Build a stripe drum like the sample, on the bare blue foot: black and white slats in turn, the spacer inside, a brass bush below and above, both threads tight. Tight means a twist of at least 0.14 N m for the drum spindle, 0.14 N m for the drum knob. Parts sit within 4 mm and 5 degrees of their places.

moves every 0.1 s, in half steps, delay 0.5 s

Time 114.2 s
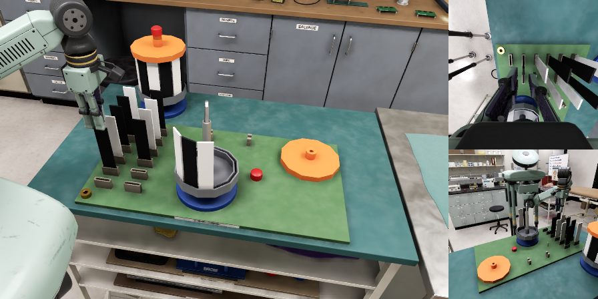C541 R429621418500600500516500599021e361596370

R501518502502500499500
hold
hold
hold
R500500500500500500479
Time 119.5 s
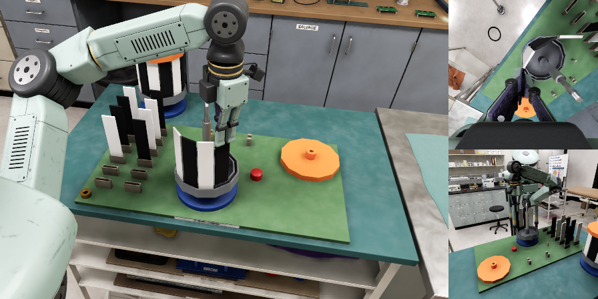C541 R504611391500600500448500585003e420582394

R500512500
hold
hold
hold
R500500500500500500512
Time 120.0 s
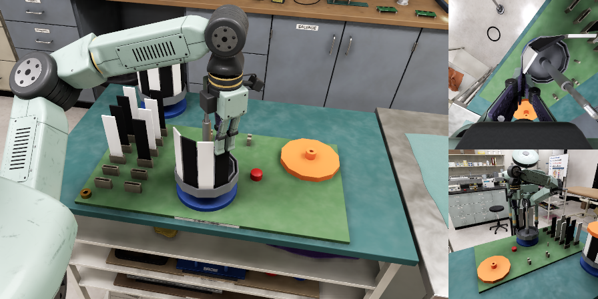C541 R504617391500600500448500585003e419585395

hold
hold
hold
hold
hold
hold
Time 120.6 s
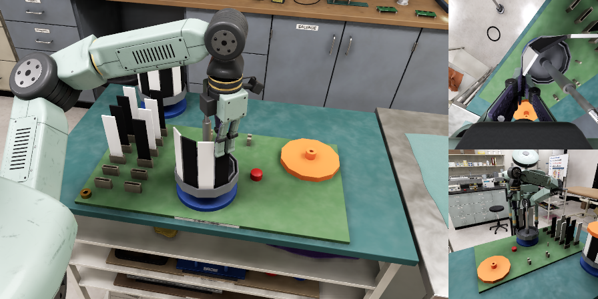C541 R504617391500600500448500585005e418585395

hold
hold
hold
hold
R500488500
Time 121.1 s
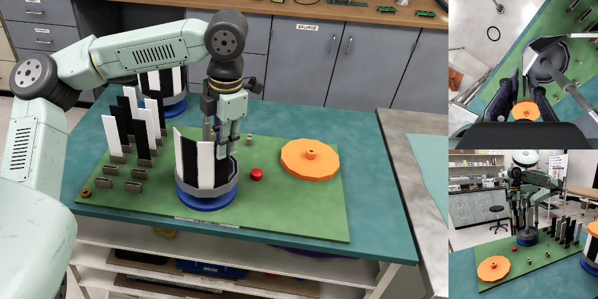C541 R504617391500600500448500585018e418585395

R498472501
R493452503500504500500
R483440510501508497500
R458446523502518495500
R434464538503526492503
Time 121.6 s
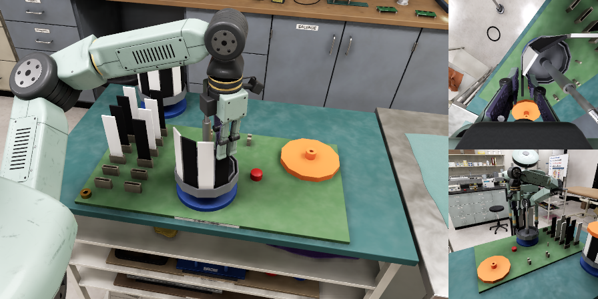C541 R504617391500600500448500585018e418585395

R417486554503534492500
R408502565504538494500
R411518570501536497500e422536497
R416528577500534500500e425516483
R424536580500530504500e439510481
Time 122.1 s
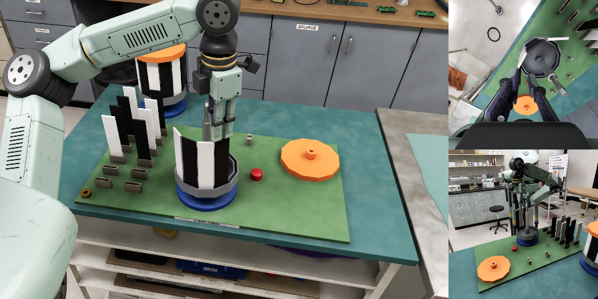C541 R498605395503600501456500590018e412583393

R425540582499528507500e453508483
R426544585499528507500e464510488
R429542582501526506500e472518495
R438538571502524505500e479516498
R450530559502520505500e483498490
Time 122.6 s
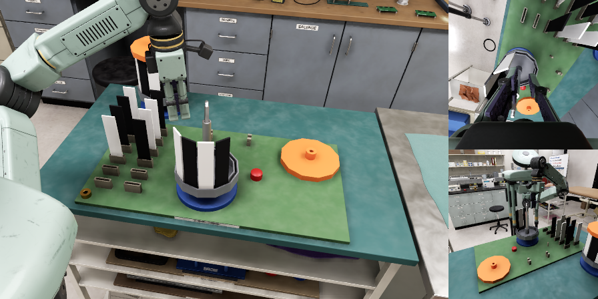C541 R475608413507600501487500599021e393591392

R466520541502514505500e489492490
R478512525502508504500
R490506513
R497502503
hold
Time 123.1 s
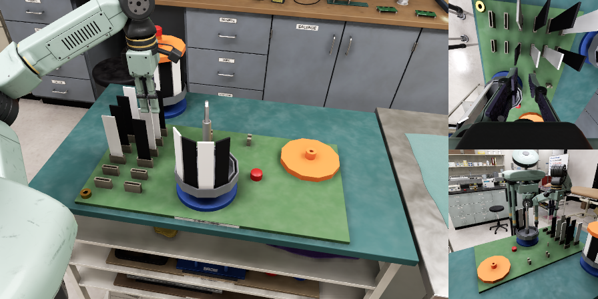C541 R456618433502600499510501599021e385594390

hold
R500506500
R502514499
R502528499
R503538501
